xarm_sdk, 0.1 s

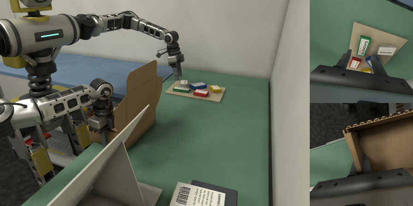R 403 -48 16, 0 0 -100, -9 100 0, 9. L 388 538 94, 23 5 -97, -21 98 0, 58. Base. Camera 916 -540 511, -48 76 -44, 85 53 0
right.set_servo_cartesian([402.7, -48.2, 16.5, 179.8, 0.1, -174.9])
right.set_gripper_position(70)
left.set_servo_cartesian([388.5, 538.5, 94.4, -179.7, 13.7, -167.9])
left.set_gripper_position(451)
base.move(0.0, 0.0, 0.0)

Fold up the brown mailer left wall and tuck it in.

right.set_servo_cartesian([402.9, -48.4, 16.6, 179.8, 0.2, -174.9])
right.set_gripper_position(0)
left.set_servo_cartesian([387.8, 541.5, 81.8, -180.0, 13.8, -167.9])
base.move(-0.1, 0.0, 0.0)
